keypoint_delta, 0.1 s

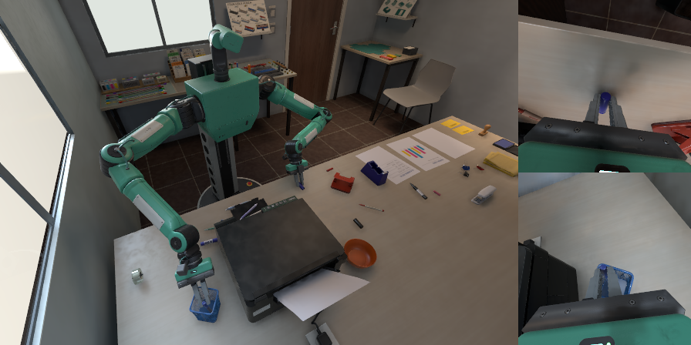R -190 798 290, 28 73 -62, -94 6 -34, 11. L 202 912 925, 19 90 -39, 90 0 43, 18. Base. Camera 927, -1 67 75, 100 2 0

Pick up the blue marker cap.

R501502496496502499504502502 L500502499497499500506500503 B500500500
